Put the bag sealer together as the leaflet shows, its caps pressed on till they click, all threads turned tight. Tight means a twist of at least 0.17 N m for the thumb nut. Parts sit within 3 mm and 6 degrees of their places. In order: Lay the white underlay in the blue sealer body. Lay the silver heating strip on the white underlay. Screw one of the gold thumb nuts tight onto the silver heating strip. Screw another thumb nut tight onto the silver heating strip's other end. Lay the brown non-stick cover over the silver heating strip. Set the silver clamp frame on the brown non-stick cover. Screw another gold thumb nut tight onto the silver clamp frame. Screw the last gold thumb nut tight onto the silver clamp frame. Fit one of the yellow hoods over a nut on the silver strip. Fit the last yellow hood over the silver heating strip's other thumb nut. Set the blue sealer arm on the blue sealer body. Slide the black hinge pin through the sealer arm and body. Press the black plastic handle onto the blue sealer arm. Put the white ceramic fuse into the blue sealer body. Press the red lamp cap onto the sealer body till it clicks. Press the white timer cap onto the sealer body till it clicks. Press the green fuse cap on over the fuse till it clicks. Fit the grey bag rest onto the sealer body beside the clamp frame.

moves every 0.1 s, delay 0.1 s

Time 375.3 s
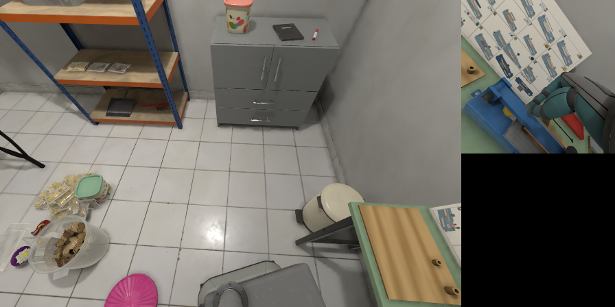C557 R629606200500600500600500503000t512533605i515542605m505537560e526547193 E575557

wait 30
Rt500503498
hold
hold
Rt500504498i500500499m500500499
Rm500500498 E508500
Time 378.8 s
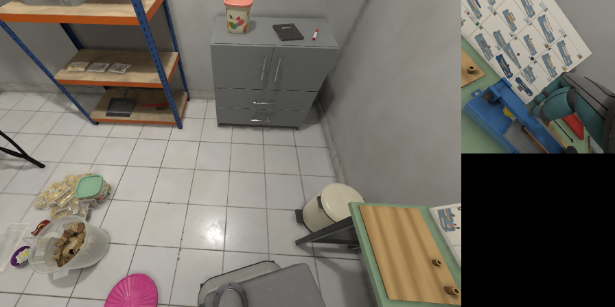C557 R629606200500600500600500503000t512532604i515541605m505537560e526547193 E575557

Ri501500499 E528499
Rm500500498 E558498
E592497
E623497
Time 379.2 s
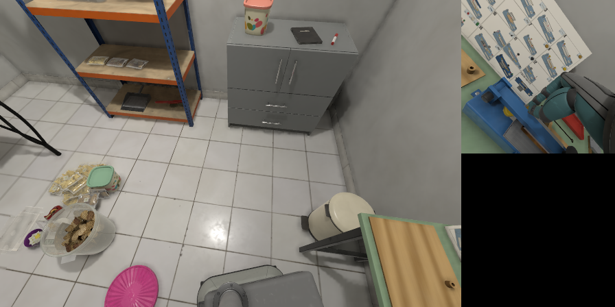C557 R621606178500600500599500485000t512532603i516541605m505537558e519547189 E585557

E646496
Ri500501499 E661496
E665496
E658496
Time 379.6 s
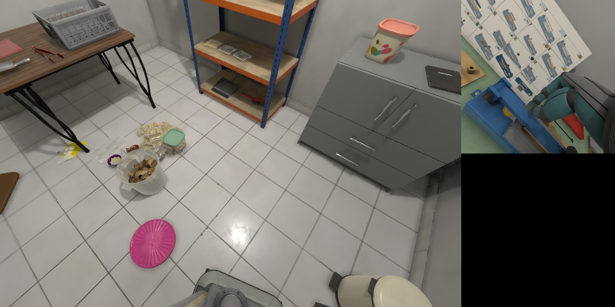C556 R568607117500600500572500431000t512532603i516541605m505537557e490547185 E620556

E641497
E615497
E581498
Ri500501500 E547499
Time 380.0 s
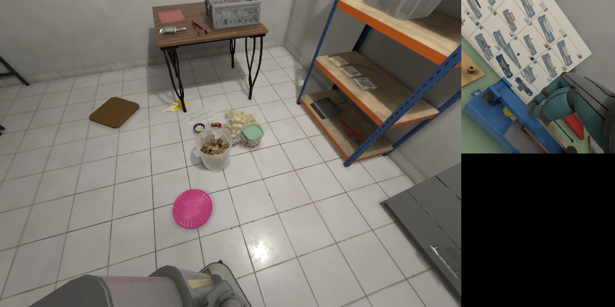C555 R501607098500600500528500404000t512532603i516541605m505537557e468547196 E650555

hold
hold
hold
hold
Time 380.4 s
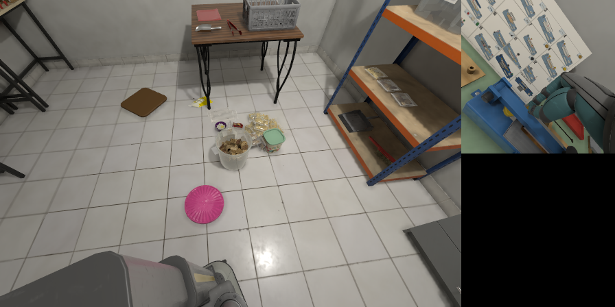C555 R491607098500600500521500402000t512532603i516541605m505537557e465547199 E655555

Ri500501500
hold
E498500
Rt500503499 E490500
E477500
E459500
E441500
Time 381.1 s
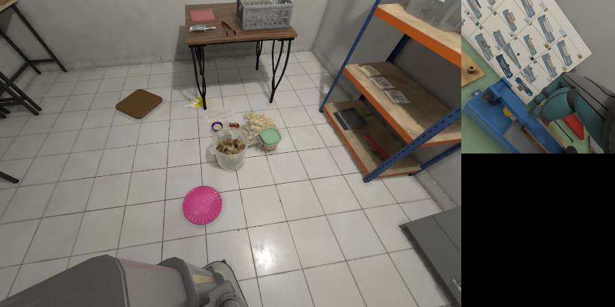C555 R500607098500600500527500404000t512532603i516541605m505537557e468547196 E651555

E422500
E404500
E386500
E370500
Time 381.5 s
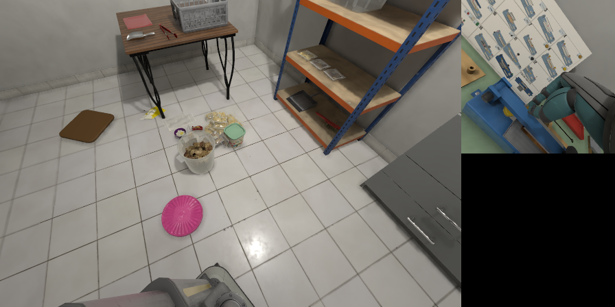C555 R546607107500600500559500419000t512532603i516541605m505537557e482547188 E631555

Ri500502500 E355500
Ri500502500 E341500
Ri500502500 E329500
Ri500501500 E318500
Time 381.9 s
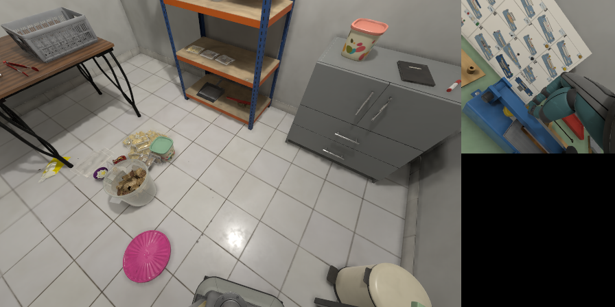C555 R610607157500600500595500468000t512532603i516541605m505537557e511547186 E595555

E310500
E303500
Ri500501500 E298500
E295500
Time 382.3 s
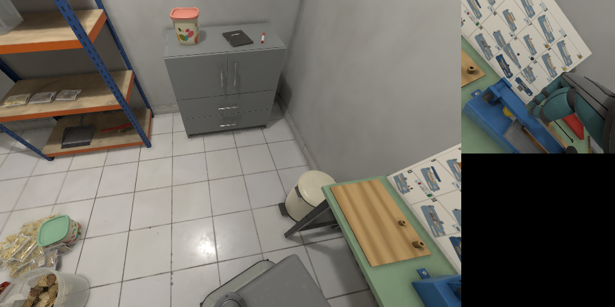C555 R631607258500600500589500545000t512532603i516541605m505537557e540547207 E550555

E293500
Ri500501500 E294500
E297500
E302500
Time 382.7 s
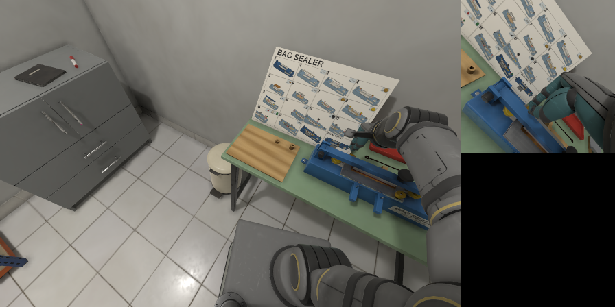C555 R555607353500600500516500599000t512532603i516541605m505537557e543547250 E496555

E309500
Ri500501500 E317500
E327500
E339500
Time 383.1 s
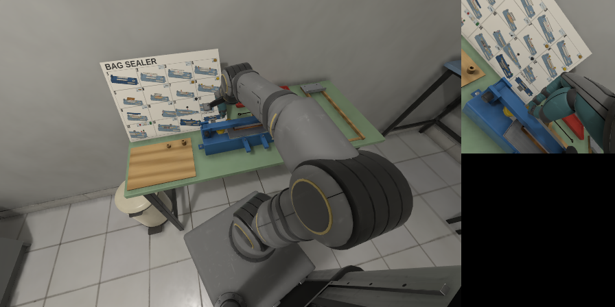C555 R457607358500600500444500583000t512532603i516541605m505537557e519547275 E453555

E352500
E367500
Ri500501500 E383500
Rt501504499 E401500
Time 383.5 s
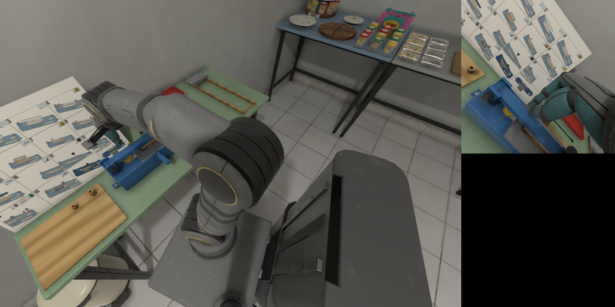C555 R397607318500600500409500542000t512532603i516541605m505537557e493547279 E421555

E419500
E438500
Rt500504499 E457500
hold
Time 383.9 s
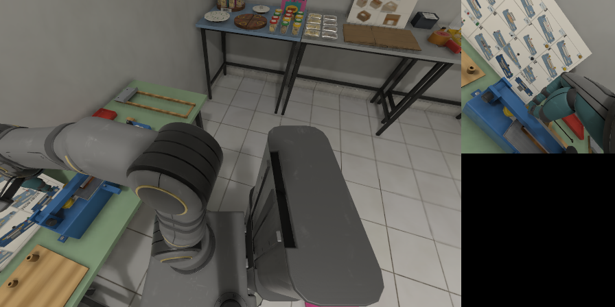C555 R380607291500600500402500519000t512532604i516541605m505537557e482547276 E407555

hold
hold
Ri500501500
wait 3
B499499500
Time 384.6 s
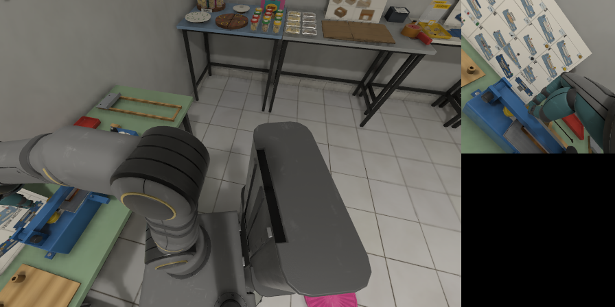C555 R377607286500600500401500515000t512533604i516541605m505537557e480547275 E405555

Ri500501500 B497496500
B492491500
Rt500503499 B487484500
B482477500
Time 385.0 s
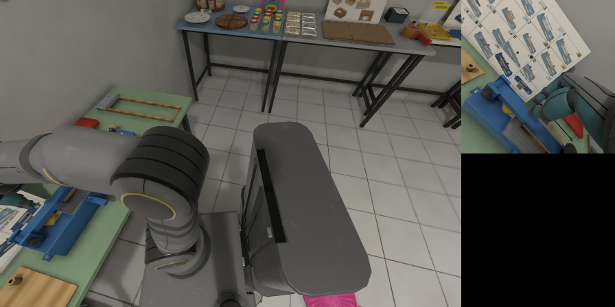C555 R377607286500600500401500515000t512532604i516541605m505537557e480547274 E405555

B477471500
B472466500
B467460500
B464455500
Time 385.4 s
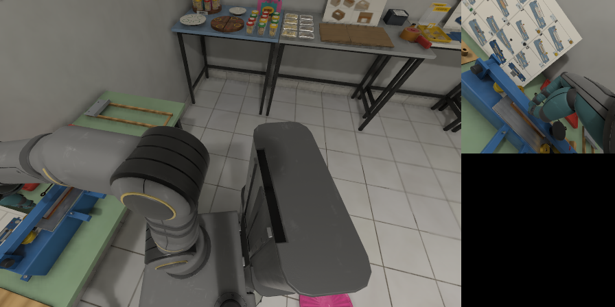C555 R377607286500600500401500515000t512532604i516541605m505537557e479547273 E405555

B460451500
B457448500
B455445500
B453442500
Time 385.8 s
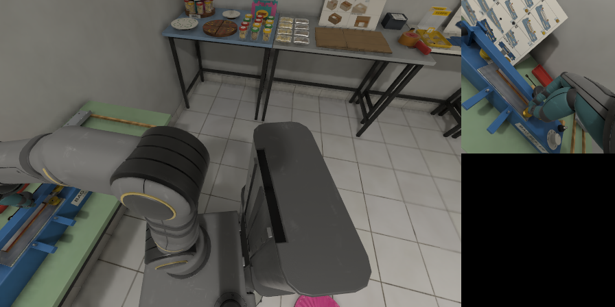C555 R377607286500600500401500515000t512532604i516541605m505537557e478547272 E405555

B452440500
B451439500
B451439500
B451440500
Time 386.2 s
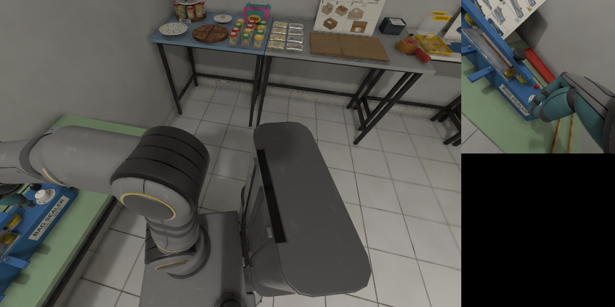C555 R377607286500600500401500515000t512532604i516541605m505537557e480547275 E405555

B452441500
B453443500
B455446500
Ri500501500 B458449500
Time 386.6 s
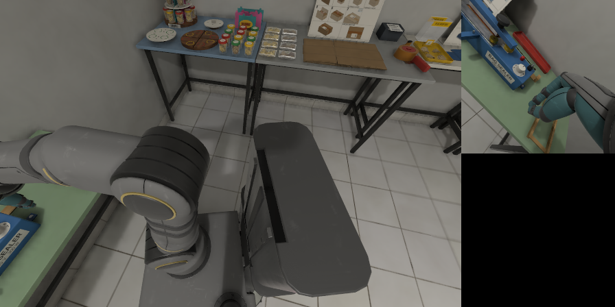C555 R377607286500600500401500515000t512532604i516541605m505537557e480547275 E405555

B462453500
B465457500
B469462500
B473467500
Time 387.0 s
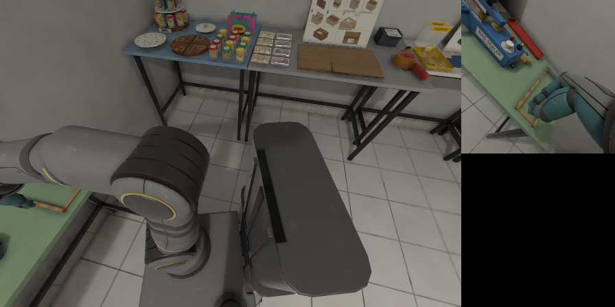C555 R377607286500600500401500515000t512532604i516541605m505537557e480547275 E405555

B479474500
B484480500
B489486500
Ri500501500 B494492500
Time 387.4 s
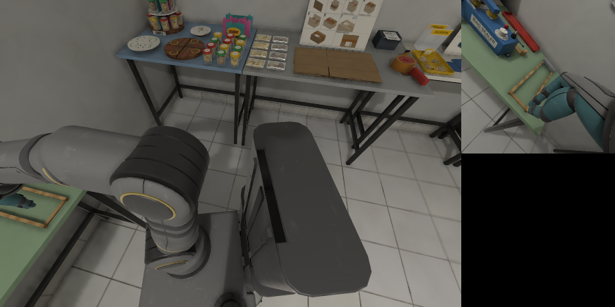C555 R377607286500600500401500515000t512532604i516541605m505537557e480547275 E405555

hold
hold
hold
hold
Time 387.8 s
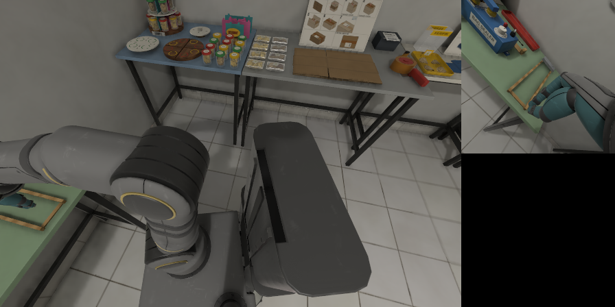C555 R377607286500600500401500515000t512532604i516541605m505537557e480547275 E405555

hold
E506500
E524500
Ri500501500 E551500
E582500
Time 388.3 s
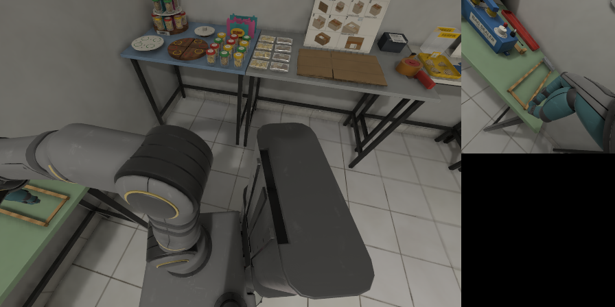C555 R384607299500600500403500525000t512532604i516541605m505537557e485547277 E411555

E612500
E638500
E659500
E672500
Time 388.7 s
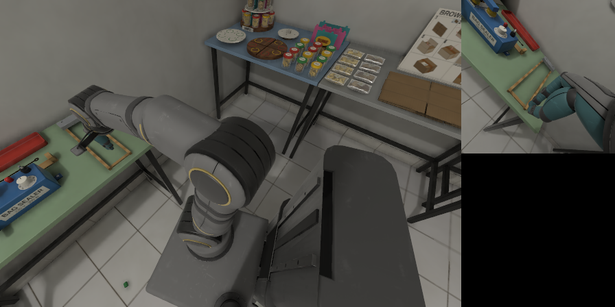C555 R426607343500600500425500566000t512532604i516541605m505537557e507547279 E438555

E679500
E677500
Ri500501500 E668500
E652500
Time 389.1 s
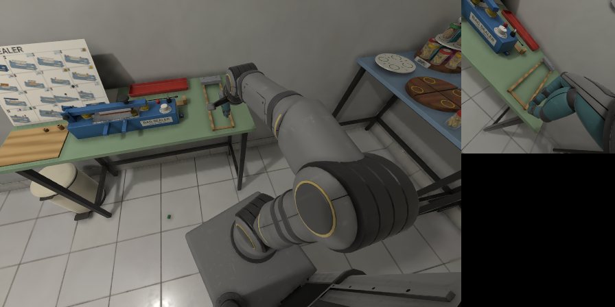C555 R529607362500600500495500600000t512532604i516541605m505537557e538547259 E484555

E630500
E602500
E570500
hold
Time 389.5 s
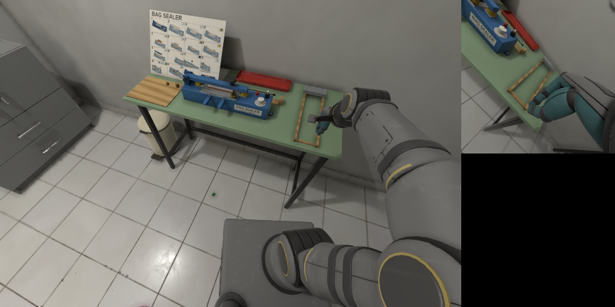C555 R577607340500600500534500594000t512532604i516541605m505537557e546547242 E507555

hold
hold
Ri500501500
hold
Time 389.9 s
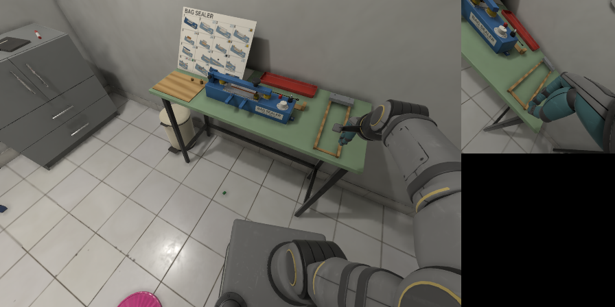C555 R584607335500600500540500592000t512532604i516541605m505537557e546547239 E510555

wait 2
B501500502
B503499508
B506498518
B510497528
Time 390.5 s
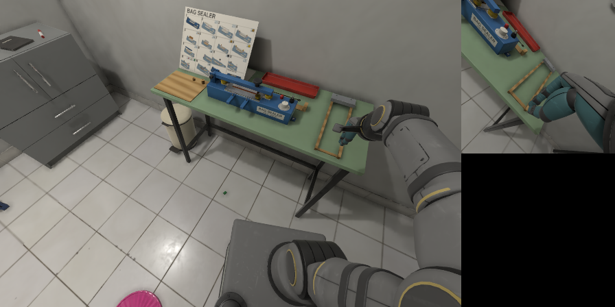C555 R584607336500600500540500592000t512532604i516541605m505537557e546547239 E510555

Ri500501500 B514496538
B517496548
B520495558
B523495565
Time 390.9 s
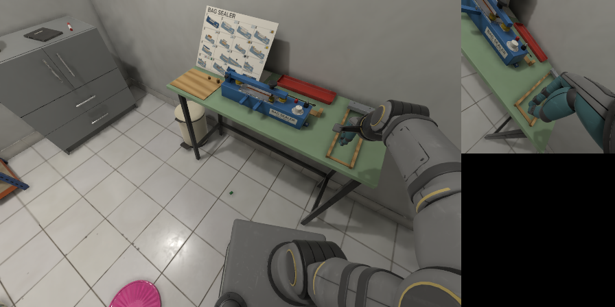C555 R584607336500600500540500592000t512532604i516541605m505537557e546547238 E510555

B526494572
B528494578
B529493583
B530493585
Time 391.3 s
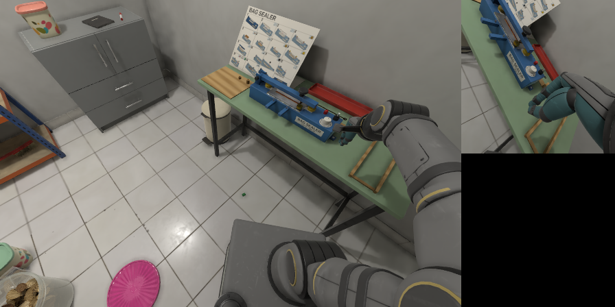C555 R584607336500600500540500592000t512532604i516541605m505537557e546547239 E510555

Ri500501500 B531493587
B532494588
B531494588
Rt501504499 B530494586
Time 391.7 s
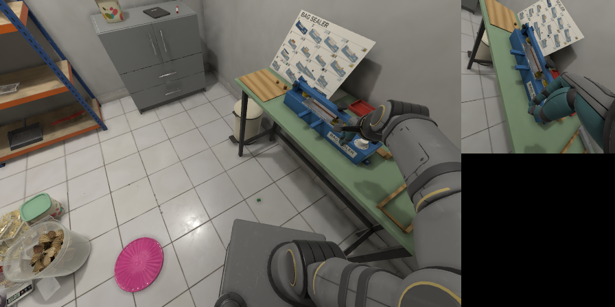C555 R583607335500600500540500592000t512532604i516541605m505537557e546547239 E510555

B529493582
B528493578
B526494572
B523495565
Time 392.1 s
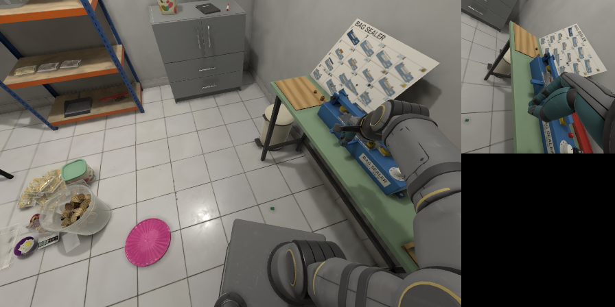C555 R583607335500600500540500592000t512533604i516541605m505537557e546547239 E510555

B520495556
B517496548
Rt500503499 B514497538
Ri500501500 B510497528
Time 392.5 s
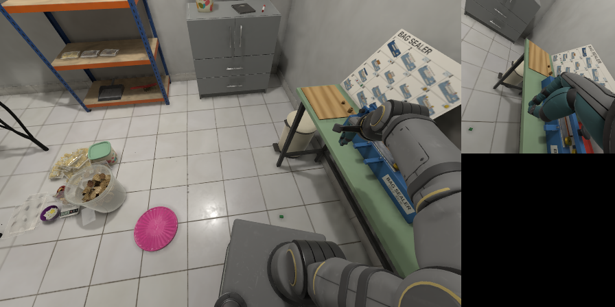C555 R583607335500600500540500592000t512533604i516541605m505537557e546547239 E510555

B506498518
hold
hold
hold
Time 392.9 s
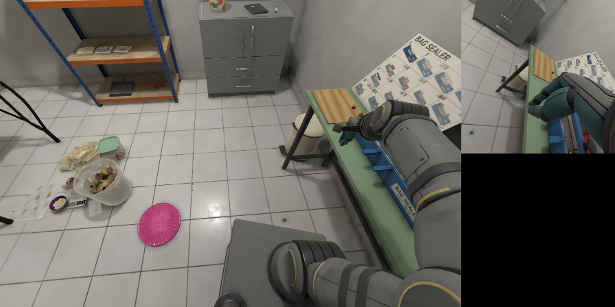C555 R584607335500600500540500592000t512532604i516541605m505537557e546547239 E510555

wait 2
R500501501
R500503501e500503500
R501507501e500507500
R501511500e500512500
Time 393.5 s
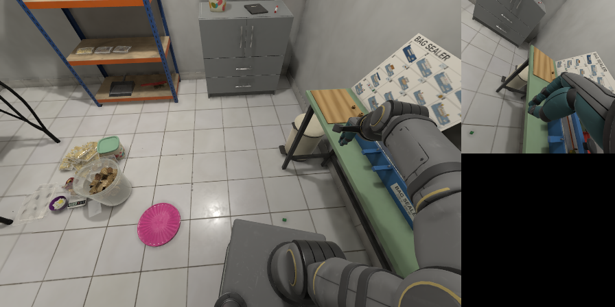C555 R583607336500600500540500592000t512532604i516541605m505537557e546547239 E510555

R501515500e500516500
R500519500e500520500
R500523501e500523500
R500526501e500525500
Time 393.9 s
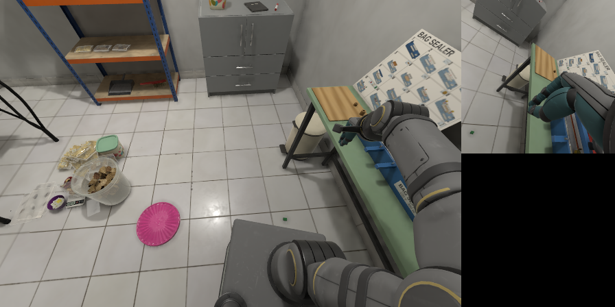C555 R584607335500600500540500592000t512532604i516541605m505537557e546548239 E510555

R501530501e500526501
R501532500e500526501
R501530500e500526501
R500527500e500526500
